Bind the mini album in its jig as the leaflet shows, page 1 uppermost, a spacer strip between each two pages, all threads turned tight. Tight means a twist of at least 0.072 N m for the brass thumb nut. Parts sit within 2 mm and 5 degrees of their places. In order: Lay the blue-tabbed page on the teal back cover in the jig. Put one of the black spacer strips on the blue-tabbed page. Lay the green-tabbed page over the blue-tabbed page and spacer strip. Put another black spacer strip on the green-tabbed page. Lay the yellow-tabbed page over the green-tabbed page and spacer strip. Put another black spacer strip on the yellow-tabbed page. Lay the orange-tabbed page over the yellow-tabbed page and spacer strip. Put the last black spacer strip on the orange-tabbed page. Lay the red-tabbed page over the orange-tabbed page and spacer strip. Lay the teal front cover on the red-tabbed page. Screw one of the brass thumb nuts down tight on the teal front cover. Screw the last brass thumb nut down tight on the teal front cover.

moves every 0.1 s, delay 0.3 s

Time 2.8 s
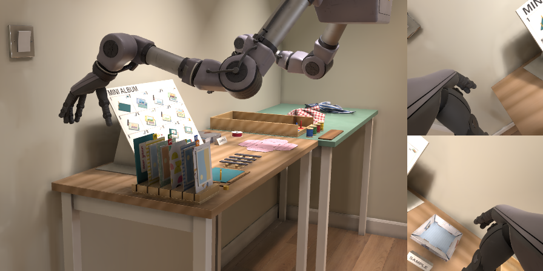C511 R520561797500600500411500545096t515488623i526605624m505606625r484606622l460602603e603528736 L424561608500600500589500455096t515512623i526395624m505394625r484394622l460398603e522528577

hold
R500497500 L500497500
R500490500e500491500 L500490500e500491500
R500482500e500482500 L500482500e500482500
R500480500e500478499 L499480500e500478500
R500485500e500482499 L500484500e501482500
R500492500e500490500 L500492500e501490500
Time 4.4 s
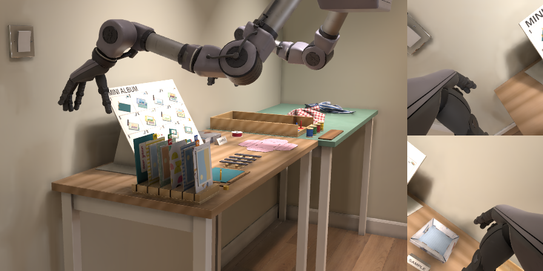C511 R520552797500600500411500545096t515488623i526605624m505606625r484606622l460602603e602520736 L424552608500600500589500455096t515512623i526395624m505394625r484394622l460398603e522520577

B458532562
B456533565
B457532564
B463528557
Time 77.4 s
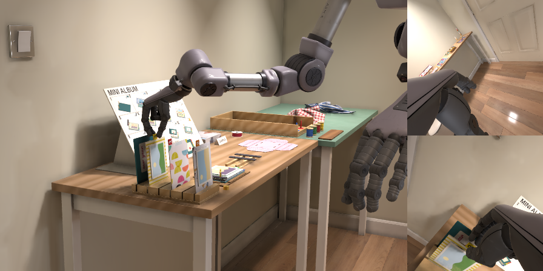C511 R466572616493600504411492546011t515534625i522560625m505560625r489540566l473538560e570529627 L559552419500600500588500548096t515512623i526395624m505394625r484394622l460398603e640520483

Rt500506500i500495500m500496500
Rm500496501
Rt500506500i499494500m500495500
Rt500501500m500499500
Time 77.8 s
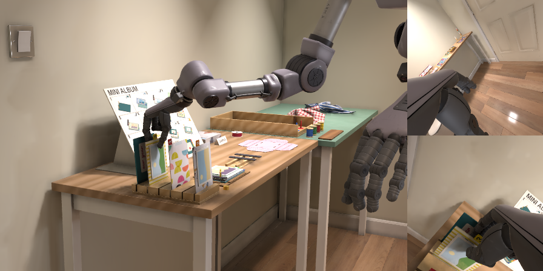C511 R467578615493600504411492545009t515534625i522559625m505558625r489540566l473538560e571529626 L559552419500600500588500548096t515512623i526395624m505394625r484394622l460398603e640520483

Rt500506497i500497498m500498498r500500499l500500499
Rt501512495i500496497m500496497r500500497l500500497
Rt502516494i500495497m500495497
Rt502514496r500500497
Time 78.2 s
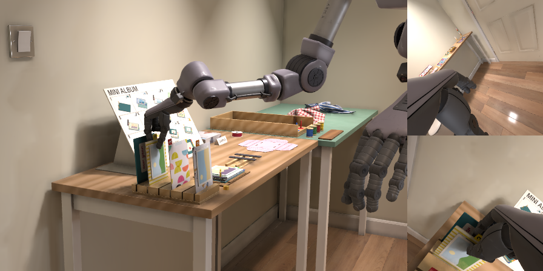C511 R467578615493600504411492546002t515538625i521555626m505555626r489540566l473538560e571529626 L559552419500600500588500548096t515512623i526395624m505394625r484394622l460398603e640520483

R499499500t502512496i499493498m500494497r500500497l500500498
R499495500l500500498
R499489501r500500497l500500498
R500480505r500500497l500500498
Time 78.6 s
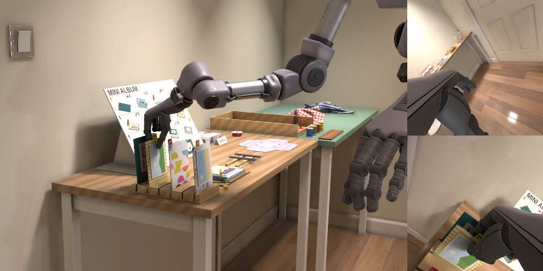C511 R467578615493600504411492546001t515540624i521555625m505556625r489540563l473538557e571529626 L559552419500600500588500548096t515512623i526395624m505394625r484394622l460398603e640520483

R503474511
R508472522r500501497l500501498
R514475533
R520481543499500499500
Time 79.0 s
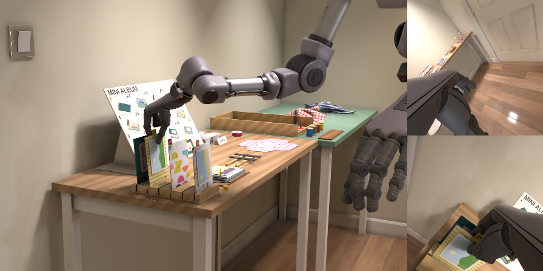C511 R467573616493600504411492546001t515540624i521555625m505555625r489540560l473538555e571529627 L559552419500600500588500548096t515512623i526395624m505394625r484394622l460398603e640520483

R524485549498500498500m500495498r500501499l500501498
R524491547494501495500
R523497541489503491500
R522504534484505486500r500501499l500501499
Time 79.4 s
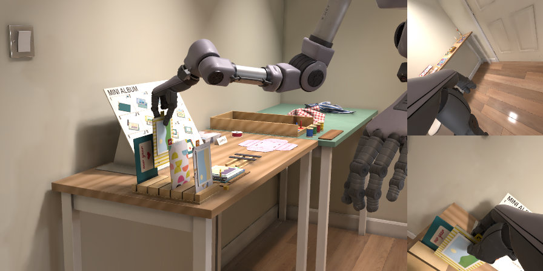C511 R473563629493600503411492546000t515540624i521555625m505555625r488541557l473538553e575529643 L559552419500600500588500548096t515512623i526395624m505394625r484394622l460398603e640520483

R521510527481507482500
R520513523478509480500
R521515522477512479500
R521516522477515480500
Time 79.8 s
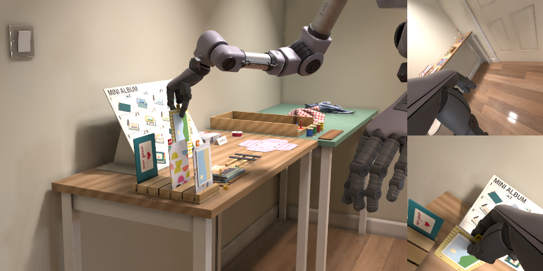C511 R483562646505599488413510549000t515540624i521555625m505555625r488542556l472539551e578518674 L559552419500600500588500548096t515512623i526395624m505394625r484394622l460398603e640520483

R521517520477517482500
R523519521476520484500
R524520521477522486500
R526520522479525488500
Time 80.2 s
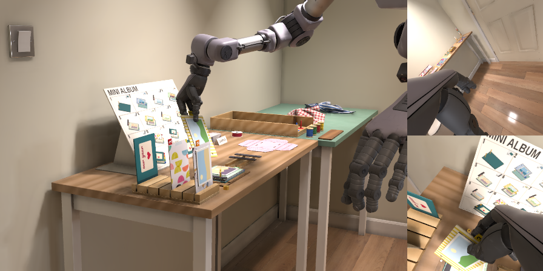C511 R493567654527585456430549552000t515540624i521555625m505555625r488543555l472540551e574496694 L559552419500600500588500548096t515512623i526395624m505394625r484394622l460398603e640520483

R525519520481526490500
R527520520482527492500
R528519518483528493500
R528518517486530494500
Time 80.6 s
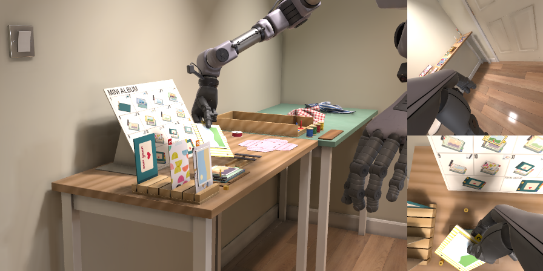C511 R504574661523559423460578548000t515540624i521555625m505555625r488543555l472540551e573483701 L559552419500600500588500548096t515512623i526395624m505394625r484394622l460398603e640520483

R528518517487531495500
R526518514491528496500
R524518512494525497500
R518514507497517498500
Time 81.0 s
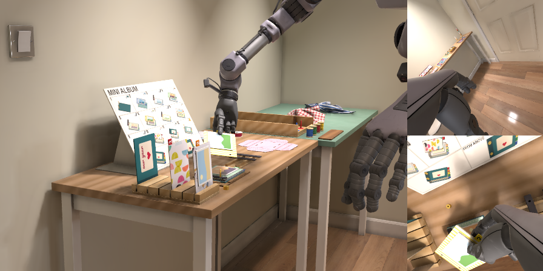C511 R514582668491537407487592537000t515540624i521555625m505555625r488543555l472540551e578479705 L559552419500600500588500548096t515512623i526395624m505394625r484394622l460398603e640520483

R512510504499511498500
R505505501500505499500
hold
hold
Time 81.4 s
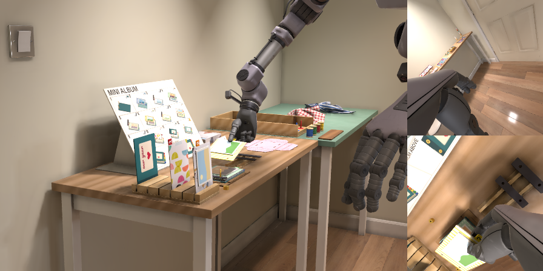C511 R523589674460528413503595530000t515540624i521555625m505555625r488543555l472540551e586481706 L559552419500600500588500548096t515512623i526395624m505394625r484394622l460398603e640520483

hold
hold
R498500497500501499500
R496500493
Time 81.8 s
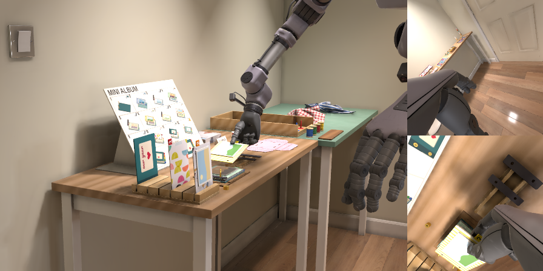C511 R524590674456529415505595530000t515540624i521555625m505555625r488543555l472540551e587482706 L559552419500600500588500548096t515512623i526395624m505394625r484394622l460398603e640520483

R494502487500502498500
R493503483500503497500
R492502482
R492502485501501499500
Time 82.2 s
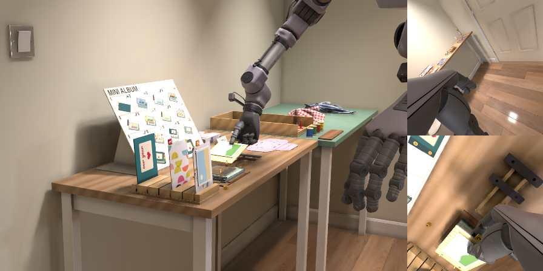C511 R523590673456529415506595530000t515540624i521555625m505555625r488543555l472540551e587482706 L559552419500600500588500548096t515512623i526395624m505394625r484394622l460398603e640520483

R494503490
R497502494500501500500
R499501498
R500500500
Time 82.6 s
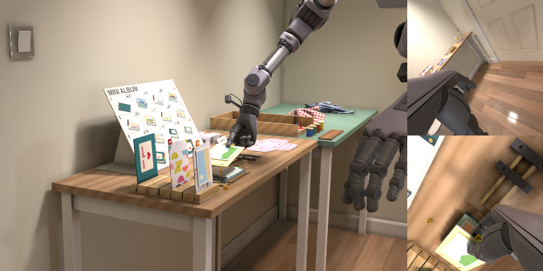C511 R520591666455531416510595530000t515540624i521555625m505555625r488543555l472540551e590487704 L559552419500600500588500548096t515512623i526395624m505394625r484394622l460398603e640520483

R500500500
hold
hold
R500501500
R501503500
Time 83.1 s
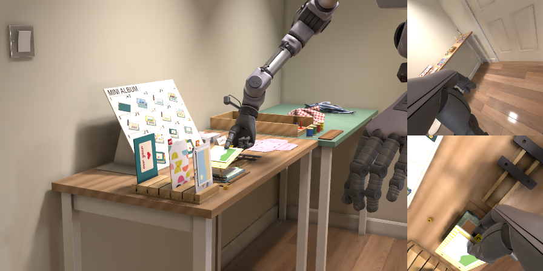C511 R519592664454531417510595530000t515540624i521555625m505555625r488543555l472540551e592489704 L559552419500600500588500548096t515512623i526395624m505394625r484394622l460398603e640520483

R501505499
R501506499
R500506499
R500505500
hold
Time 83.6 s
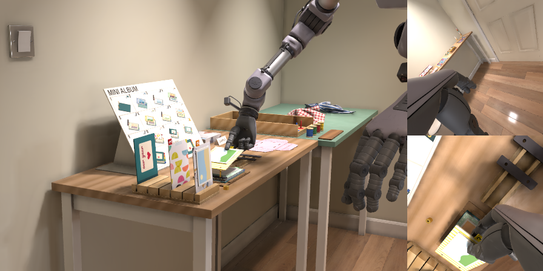C511 R520593664454531417510595530000t515540624i521555625m505555625r488543555l472540551e592490703 L559552419500600500588500548096t515512623i526395624m505394625r484394622l460398603e640520483

hold
hold
R499501500
R499503500
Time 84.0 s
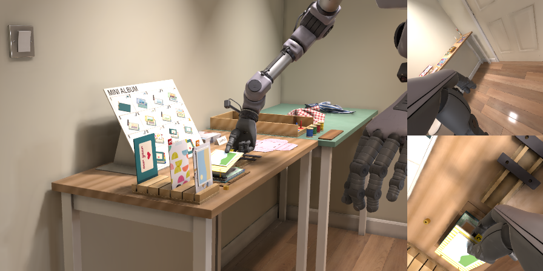C511 R520595664454531417510595530000t515540624i521555625m505555625r488543555l472540551e593493701 L559552419500600500588500548096t515512623i526395624m505394625r484394622l460398603e640520483

R500506500501499499500
R500508500
R499507500
R500505500t501509497i500494498m500497499
R500502501t500503499i500498499m500499499
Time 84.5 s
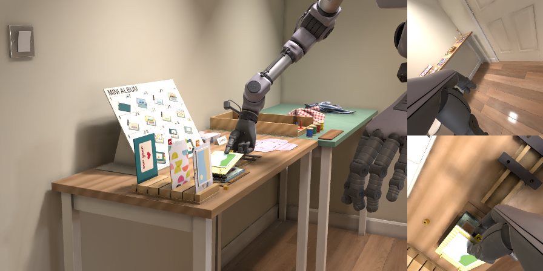C511 R519596664455532417511595530000t515540624i521555625m505555625r488543555l472540551e594495700 L559552419500600500588500548096t515512623i526395624m505394625r484394622l460398603e640520483

Rt500499500i500501500m500501500
hold
Rt500499500i500501500m500501500
Ri500501500m500501500
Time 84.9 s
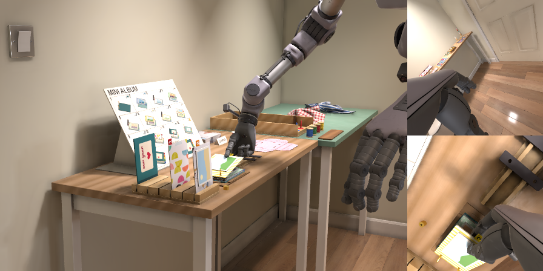C511 R519599664455532417511594531001t515539624i521555625m505555625r488543555l472540551e594497699 L559552419500600500588500548096t515512623i526395624m505394625r484394622l460398603e640520483

Rt500497500i500503500m500503500
Rt500497500i500504500m500504500
Rm500503500
Rm500501500
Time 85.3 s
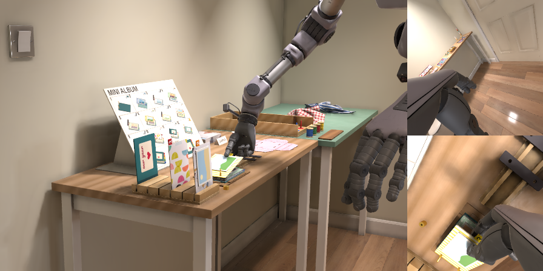C511 R519599664455532417511594531005t515537625i521557626m505557625r488543555l472540551e594497699 L559552419500600500588500548096t515512623i526395624m505394625r484394622l460398603e640520483

R500500500501500499500
R500501500504499494500
R500503500508499490500
R500502501512500490500
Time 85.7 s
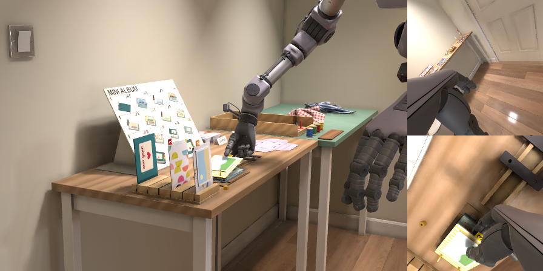C511 R519599664455533417511594531011t515535625i522561626m505560625r488543555l472540551e594497699 L559552419500600500588500548096t515512623i526395624m505394625r484394622l460398603e640520483

R501501501515500491500
R501501502517500492500
R500501502517500492500
R502501504517500492500
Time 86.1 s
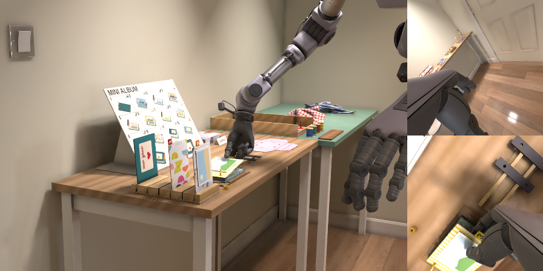C511 R520600665461549422522587544011t515535625i522561626m505560625r488543555l472540551e594498698 L559552419500600500588500548096t515512623i526395624m505394625r484394622l460398603e640520483

R502501506516500492500
R503501508513501494500
R503500508508501496500
R504500508505500498500
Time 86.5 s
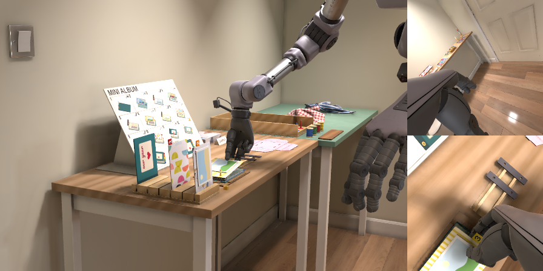C511 R521601667469571437532570564011t515534625i522561626m505560625r488543555l472540551e596503695 L559552419500600500588500548096t515512623i526395624m505394625r484394622l460398603e640520483

R504500507503500499500
R504500506502500499500
R503499506503500498500
R502495504506500496500t500499500r500499503l500499503
